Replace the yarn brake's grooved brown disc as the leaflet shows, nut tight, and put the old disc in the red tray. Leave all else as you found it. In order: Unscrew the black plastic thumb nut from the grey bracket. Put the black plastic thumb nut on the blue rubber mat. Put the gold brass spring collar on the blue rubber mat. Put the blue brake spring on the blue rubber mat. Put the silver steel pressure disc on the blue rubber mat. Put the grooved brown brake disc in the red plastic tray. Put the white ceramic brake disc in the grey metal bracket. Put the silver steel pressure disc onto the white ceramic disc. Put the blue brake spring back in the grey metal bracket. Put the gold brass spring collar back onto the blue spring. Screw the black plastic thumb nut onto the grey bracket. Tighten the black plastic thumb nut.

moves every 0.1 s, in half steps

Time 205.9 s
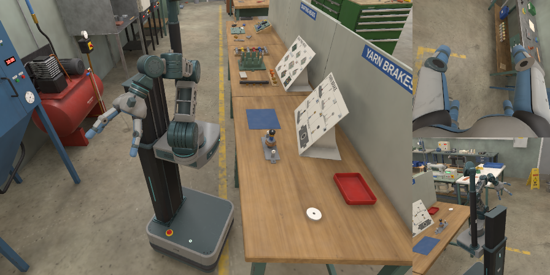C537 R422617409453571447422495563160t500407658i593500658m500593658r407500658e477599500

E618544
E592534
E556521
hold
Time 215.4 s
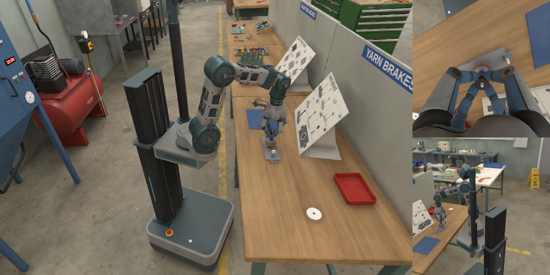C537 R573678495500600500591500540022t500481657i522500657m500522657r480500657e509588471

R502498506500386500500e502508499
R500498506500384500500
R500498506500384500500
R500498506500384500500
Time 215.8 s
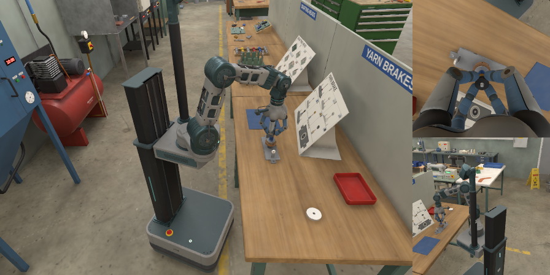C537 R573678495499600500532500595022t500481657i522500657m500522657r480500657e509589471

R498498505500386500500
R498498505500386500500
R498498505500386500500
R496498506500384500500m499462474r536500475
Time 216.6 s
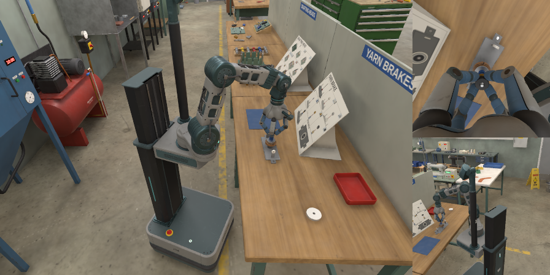C537 R573677495500600500403500524022t500481657i522500657m500522657r480500657e509589471

R496498502500394500500m498462474
R496498502500432500500m498462474
R496498500500472500500m498462474
Rm498462473r535500475
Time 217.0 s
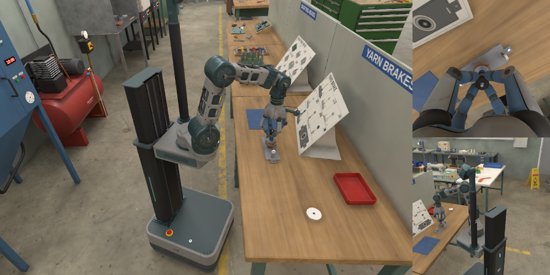C537 R573677495500600500401500483022t500481657i522500657m500522657r480500657e509589472

Rm498462473
Rm498462473
R500500500500500500500m498462473
Rm498462473
Rm498462473
Rm498462473
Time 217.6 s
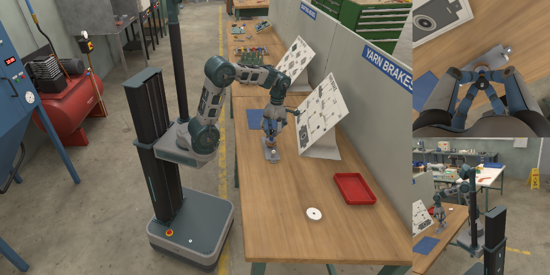C537 R573677495500600500401500483022t500481657i522500657m500522657r480500657e509589472

R497498499t500516492i476500487m498475486r523500487
R497498499500502500500t500503499i496500498m500496498r504500498
R497498499500506500500t500498500i502500500m500502500r498500500
R497498499500514500500t500497500i504500500m500504500r496500500
R497500499500528500500t500492500i507500500m500507500r492500500
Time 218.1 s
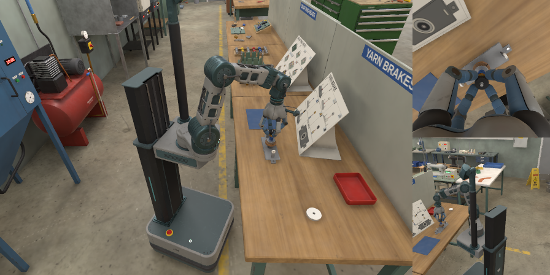C537 R573677495500600500400500490029t500477657i525500657m500525657r477500657e509589471

R498500501500554500500t500491499i508500500m500508500r491500500
R500500500500580500500i504500500m500504500r494500500
R501498502500600500500t500497500
R500498500501610502500
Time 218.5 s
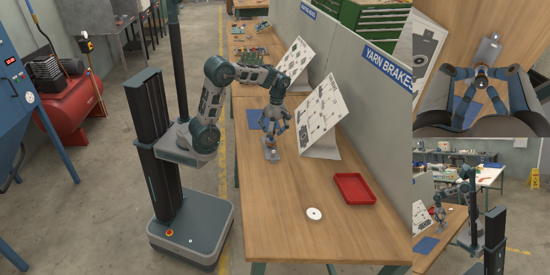C537 R573677495500600500413500549042t500469657i530500657m500530657r470500657e509589472

R500500500501614502500m500500501
R500502500500616500500
R500500500500616500500
R500500500500616500500
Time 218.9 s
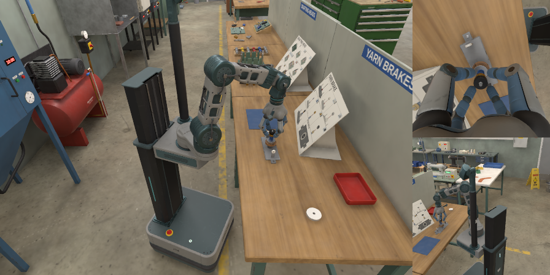C537 R573677495500600500478500597042t500469657i530500657m500531658r470500657e509588472

R500500500501614502500
R500500500501614502500
R500500500500614500500
R500500500500616500500
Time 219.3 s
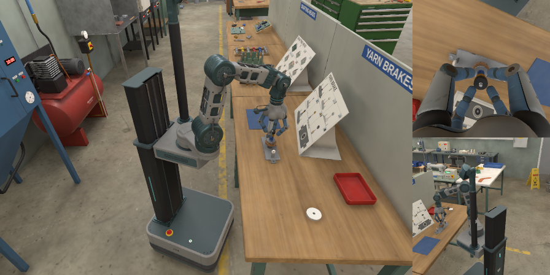C537 R573677495500600500557500582042t500469657i530500657m500531658r470500657e509588472

R500500500500616500500
R500500500501614502500e500504496
R500498500501614502500
R499498498500616500500
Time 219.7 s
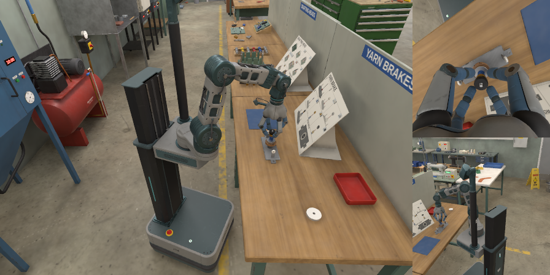C537 R573677495500600500599500513042t500469657i530500657m500531658r470500657e509588472

R502500499500616500500
R501500502500614500500
R499500498500614500500
R500500500500614500500
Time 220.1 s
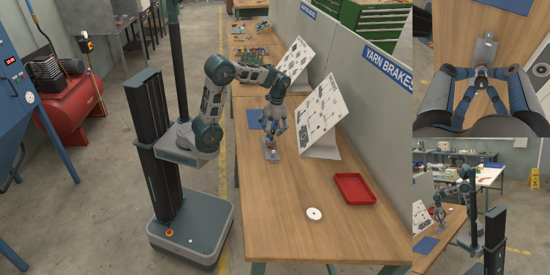C537 R573677495500600500576500435042t500469657i530500657m500531658r470500657e509588472

R500500500500616500500
R500500500500616500500
R498500501500614500500
R500500500500614500500
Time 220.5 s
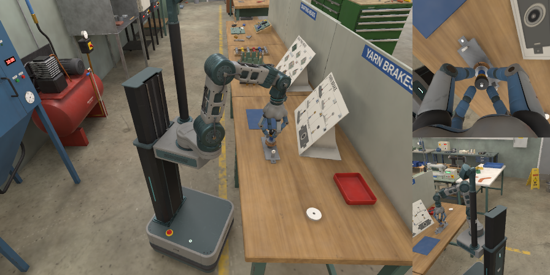C537 R573677495500600500503500400042t500469657i530500657m500531658r470500657e509587473

R500500500500614500500
R500500500500616500500
R500500500500616500500e498502496
R500500500500598500500
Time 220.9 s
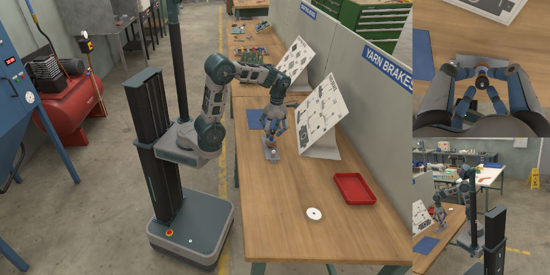C537 R573677495500600500429500430042t500469657i530500657m500531658r470500657e509587473

R499500498500554500500
R500500500500518500500
hold
hold
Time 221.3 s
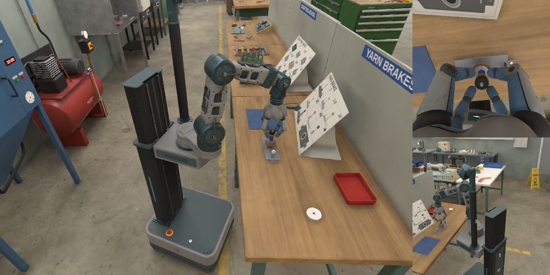C537 R573677495500600500419500442042t500469657i530500657m500531658r470500657e509587473

R500500500500498500500t500503500i497500500m500495499r502500500
R500500500500496500500t500504500i496500500m500494499r504500500
R500498500500496500500t500504500
R500498500500496500500t500504500i496500500m500495500r504500500
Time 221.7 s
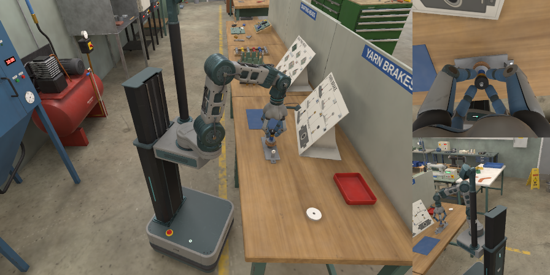C537 R573677495500600500420500440033t500473657i527500657m500525657r473500657e509587473

R500500500500494500500t500504500i496500500m500496500r504500500
R500500500500486500500t500504500i496500500m500496500
R500500500500450500500t500504500i496500500m500501500r504500500
R500500500500410500500t500504500i501500500m500501500r504500500
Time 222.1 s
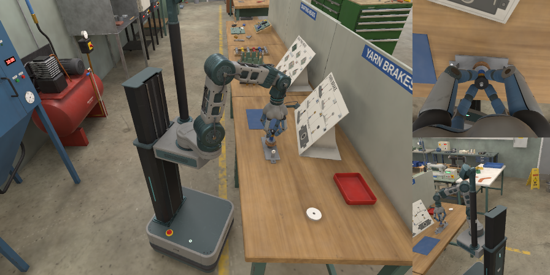C537 R573677495500600500438500422028t500477658i524500657m500524658r477500657e509587473

R500500500500390500500t500499500i501500500
R500500500500388500500t500503499i494500498m500493498r504500499
R500500500500388500500t500509496i485500494m500484493r513500494
R500500500500388500500t500515492i477500488m500476488r521500488
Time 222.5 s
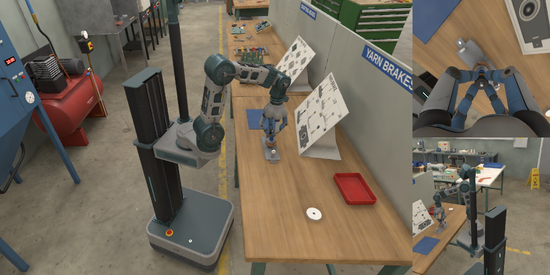C537 R573677495500600500514500401024t500479657i522500657m500522657r479500657e509587473

R500500500500386500500t500515492i477500488m500476487r523500487
R500498500500386500500
R500498500502388499500r521500488
R501498502502388499500
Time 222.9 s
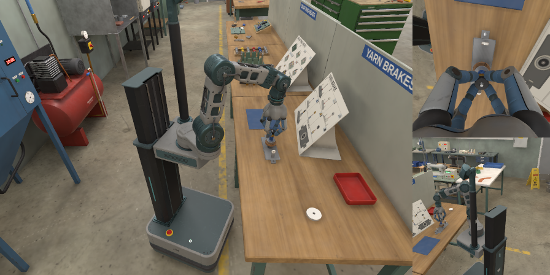C537 R573677495500600500582500442023t500480656i522500657m500522657r479500657e509587472

R501498502500386500500
R501498502500386500500
R501498502500386500500
R501498502500388500500
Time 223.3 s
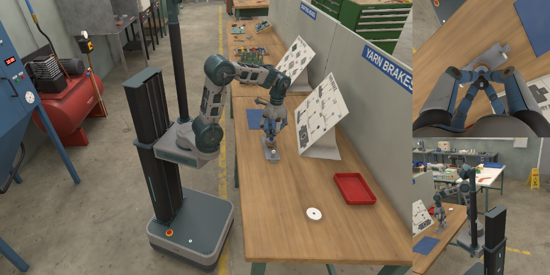C537 R573677495500600500598500520023t500480656i521500657m500522657r479500657e509588472

R501498502500388500500
R501498502500386500500
R499498503500386500500
R499498503500386500500
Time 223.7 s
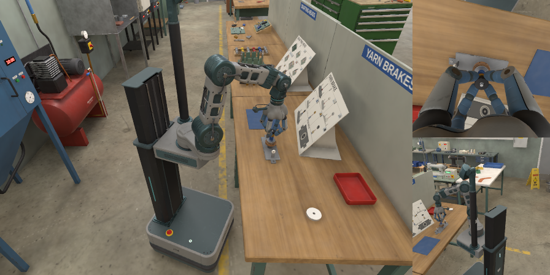C537 R573677495500600501552500585023t500480656i521500657m500522657r479500657e509588472

R499498503500386500500
R499498503500388500500
R499498503500388500500
R499498503499386498500
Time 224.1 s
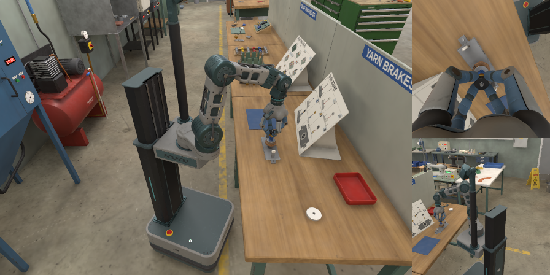C537 R573677495499600500474499597023t500480656i521500657m500522657r479500657e509588472

R497498503499386498500
R497498503500386500500
R499498503500386500500
R498498501500388500500e498506496
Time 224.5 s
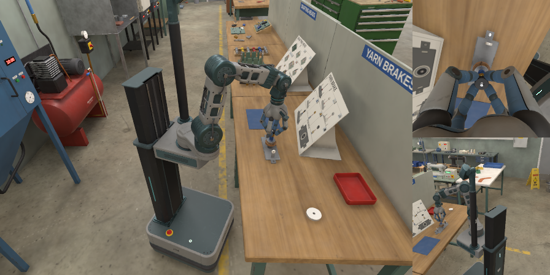C537 R573677495500600500411500546023t500480656i522500657m500522657r480500656e509588472

R498498501500388500500
R498498501500394500500
R498498501500432500500
hold
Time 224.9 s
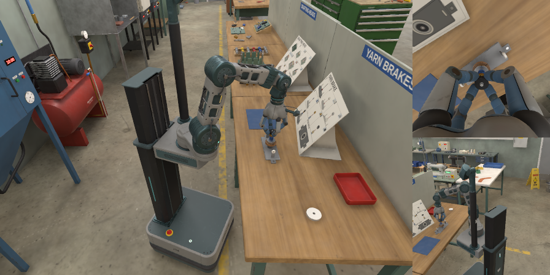C537 R573677495500600500401500488023t500480656i522500657m500522657r480500656e509589472

R498498501500496500500
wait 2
Rt500507497i488500495m499488495r511500495
R498498501500504500500t500499500i501500500m500499500r501500500
R498498501500510500500t500498500i502500500m500502500r498500500
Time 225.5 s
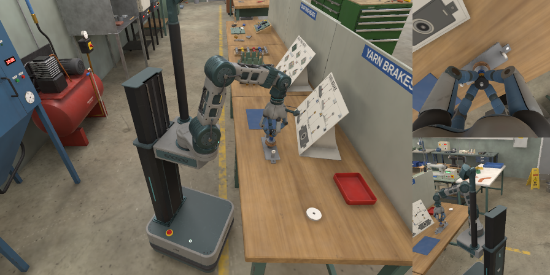C537 R573677495500600500401500489025t500478657i523500657m500523657r479500657e509589472

R498498501500520500500t500496500i504500500m500504500r496500500
R500500500500546500500t500494500i506500500m500507500r493500500
R499500498500574500500t500493500i507500500m500507500r493500500
R499500498500596500500i504500500m500505500
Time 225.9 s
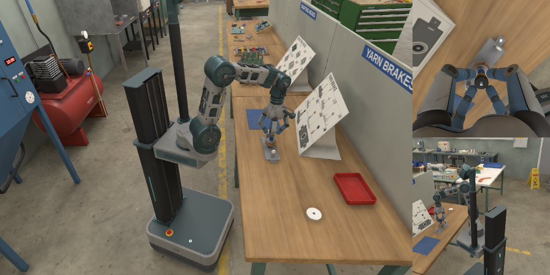C537 R573677495500600500404500529039t500471657i529500657m500529657r472500657e509589472

R500500500500608500500m500502500
R500500500500612500500
R500500500500614500500
R500500500500614500500
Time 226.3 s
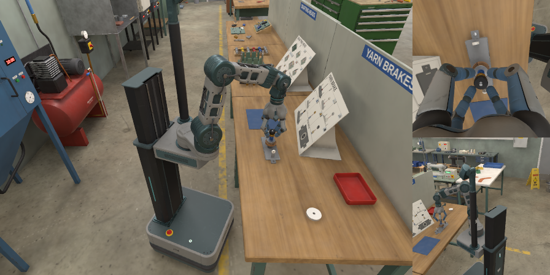C537 R573677495500600500455500589042t500470657i530500657m500530657r470500657e509588472

R500500500500614500500
R500500500500614500500
R500500500500614500500e501504497
R500500500501614502500
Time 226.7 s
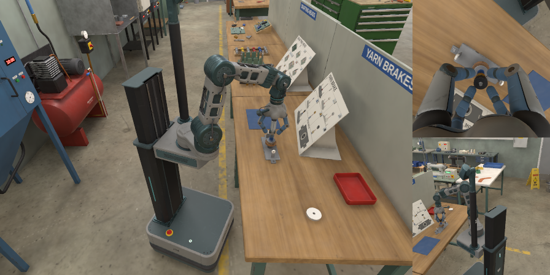C537 R573677495500600500535500594042t500470657i530500657m500530657r470500657e509588472

R499500498501614502500
R503500501500614500500
R501500502500614500500
R500498500500614500500
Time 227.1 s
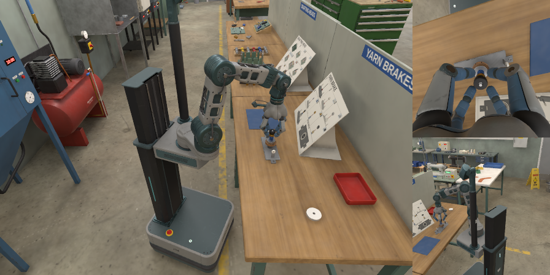C537 R573677495500600500593500537042t500470657i530500657m500530657r470500657e509588472

R499500498500614500500
R500500500500614500500
R500500500500614500500
R500500500500614500500
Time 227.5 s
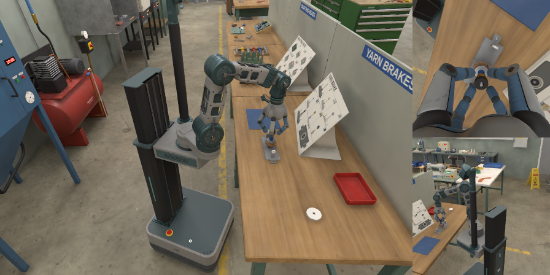C537 R573677495500600500590500457042t500470657i530500657m500530657r470500657e509588472

R500500500500614500500
R500500500500614500500
R500500500500614500500e498504496
R500500500500614500500
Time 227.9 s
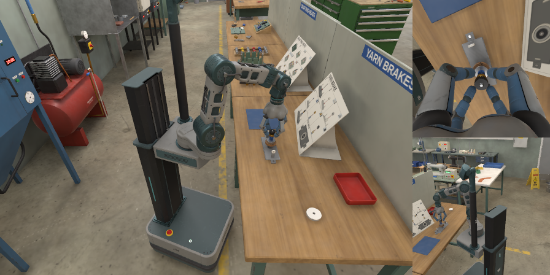C537 R573677495500600500529500404042t500470657i530500657m500530657r470500657e509588473

R499500498500614500500
R500500500500614500500
R500500500500614500500
R500498500499614498500
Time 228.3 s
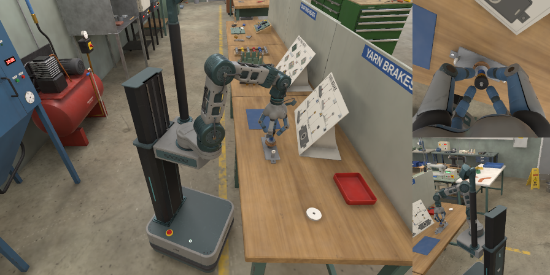C537 R573677495500600500449500414042t500470657i530500657m500530657r470500657e509588473

R500500500499606498500
R500500500500568500500
R498500501500526500500
hold
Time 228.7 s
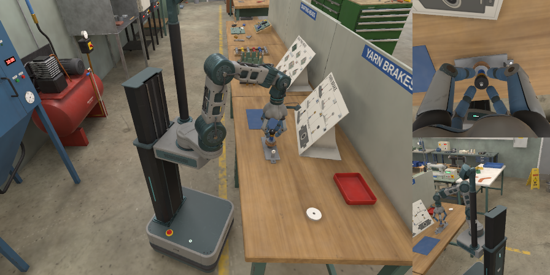C537 R573677495500600500419500441042t500470657i530500657m500530657r470500657e508587473

R500500500500500500500
hold
hold
Rt500503500i496500500m500496500r504500500
R500500500500498500500
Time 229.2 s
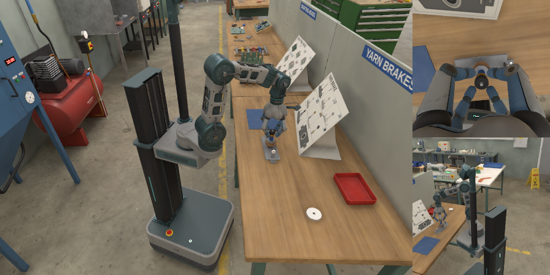C537 R573677495500600500419500441041t500470657i530500657m500530657r471500657e509587473

R500500500500496500500t500503500i496500500m500495500
R500500500500496500500t500503500i496500500m500495500r504500500
R500500500500494500500t500503500i496500500m500495500r504500500
R500500500500486500500t500503500i496500500m500495500
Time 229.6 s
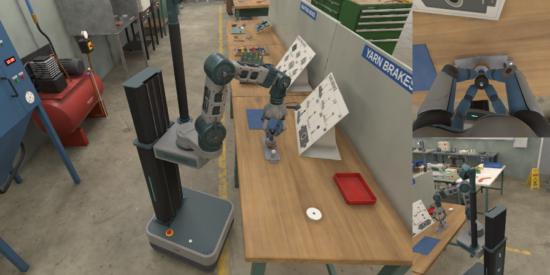C537 R573677495500600500421500439031t500474657i525500657m500524657r476500657e509587473

R500500500500450500500t500503500i496500500m500495500r504500500
R500498500500410500500t500503501i501500500m500501500r504500501
R500498500500390500500t500503501i501500500m500501500r499500501
R501500502500388500500t500502499i494500498m500493497r504500498
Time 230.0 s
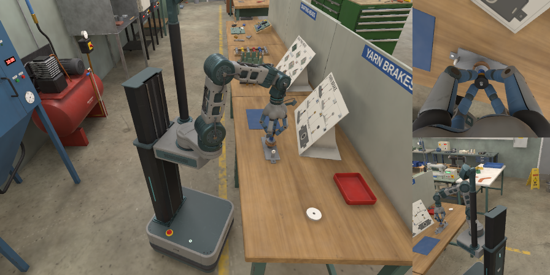C537 R573677495500600500464500407028t500477658i525500658m500524658r478500658e508587473

R500500500500388500500t500507496i484500493m500482492r514500493
R502500499500386500500t500512492i476500488m500474486r523500487
R500500500500386500500t500513493i476500488m500473486r524500487
R501498502500388500500i477500488m500475486
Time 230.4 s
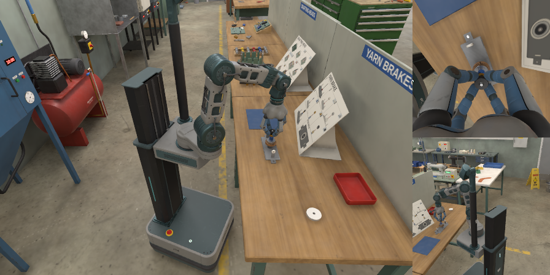C537 R573677495500600500543500410023t500479656i522500657m500521657r479500657e509587473

R501498502500388500500
R501498502501386502500
R501498502501386502500
R501498502500386500500
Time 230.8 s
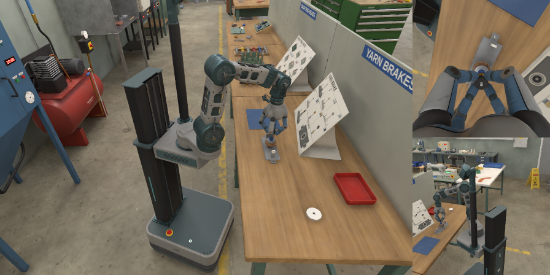C537 R573677495500600500595500470023t500479656i522500657m500521657r479500657e509588472

R499498503500388500500
R499498503500388500500
R499498503500386500500
R499498503500386500500
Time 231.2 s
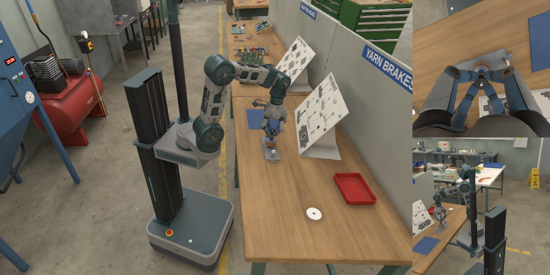C537 R573677495500600500587500549023t500479656i521500657m500521657r479500657e508588472

R499498503500386500500
R499498503500388500500
R498498501500388500500
R498498501498386501500
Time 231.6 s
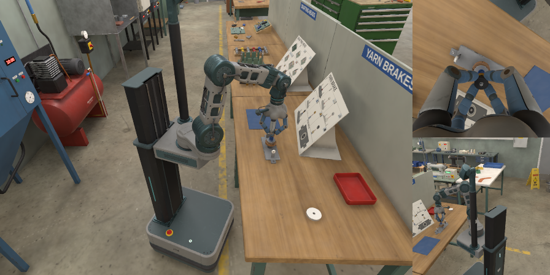C537 R573677495500600501524499597023t500479656i521500657m500521657r479500657e509588472

R498498501498386501500i477501488m499475487r523501487
R498498501500388500500
R498498501500388500500i477501488m499475487r523501487
R498498501500386500500i477501488m499475487r523501487
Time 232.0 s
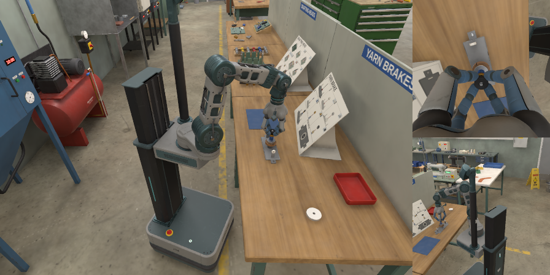C537 R573677495500600500446500584023t500479656i522500657m500521657r479500657e509588472

R498498501500386500500i477501488m499475486r523501487
R498498501499388498500t500512495i477501488m499475486r523501487
R500498500499388498500i477501488m499475486r523502487
R500498500500394500500i477501488m499475486r523502487
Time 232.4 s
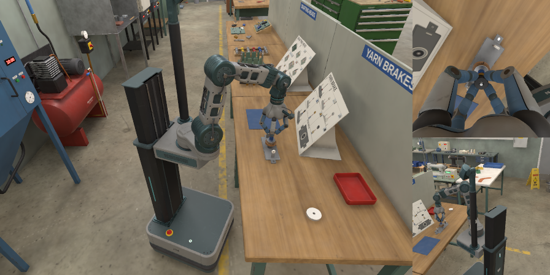C537 R573677495500600500402500518023t500479656i522500657m500521657r479500657e509588472

R500498500500432500500t500512494i477502488m499475486r523502487
Ri477502488m499475486r523502487
Ri477502488m499475486r523502487
R500498500500500500500i477502488m498475486r523502487
Ri477502488m498475486r523502487
Ri477502488m498475486r523502487
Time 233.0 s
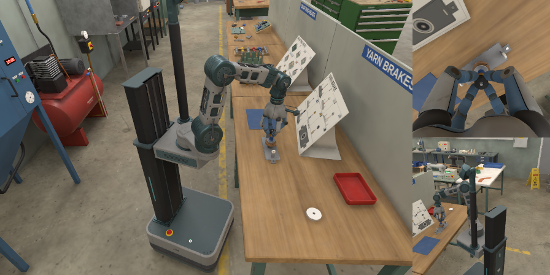C537 R573677495499600500401499488023t500479656i522500657m500521657r479500657e509588472

Ri477502488m498475486r523502487
Ri477502488m498475486r523502487
R500496500i477502488m498475486r523502487
Ri477502488m498475486r523502487
Ri477502488m498475486r523502487
Ri477502488m498475486r523502487
Ri477502488m498475486r523502487
Ri477502488m498475486r523502487
Rt500506497i488501495m499487494r512501494
Rt500500499i500500499m500499500r501500500
R500496500500506500500t500498500i502500500m500502500r498500500
R500498500500514500500t500496500i504500500m500504500r496500500e498506494
R500498500500532500500t500493501i506500500m500508499r493500500
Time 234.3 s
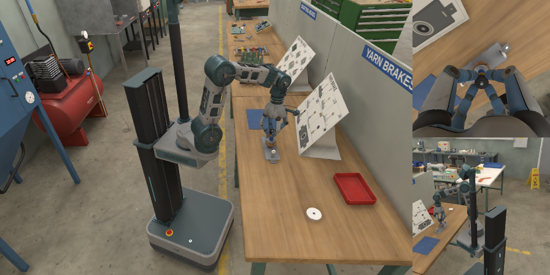C537 R573676495499600499400499493029t500476656i525500657m500524658r477500657e509589472

R497500499502560499500i506500500m500508499r493500500
R501500502502584499500m500505499
R500500500500602500500i502500500m500502500
R499500498498612501500
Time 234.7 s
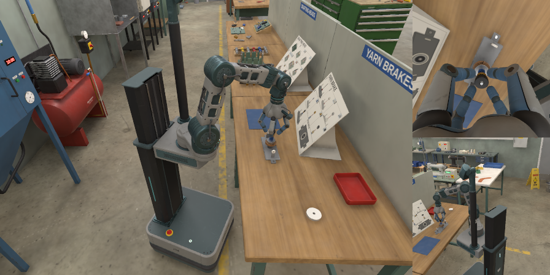C537 R573676495500600500411500547041t500470657i530500658m500531657r471500657e508589471

R500500500500614500500
R501500502500614500500
R500500500500614500500
R500500500501614502500
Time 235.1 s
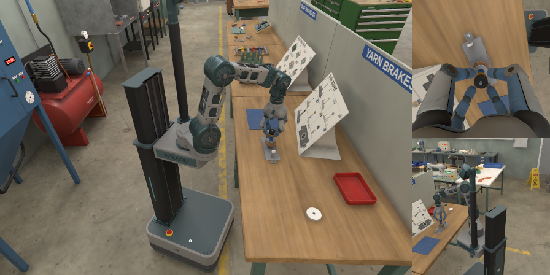C537 R573676495500600500474500597041t500470657i530500658m500531657r470500657e509588472

R500500500501614502500
R499500498500614500500
R500500500500614500500
R500500500500614500500
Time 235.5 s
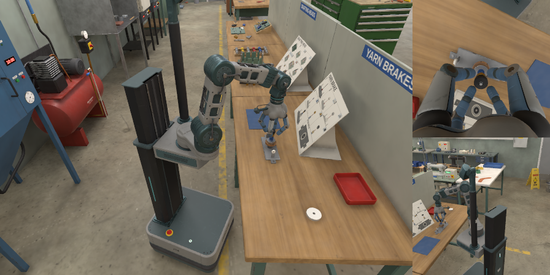C537 R573676495500600500554500584041t500470657i530500658m500531657r470500657e509588472

R500500500500614500500
R500500500500614500500
R500500500500614500500e501504497
R500500500500614500500
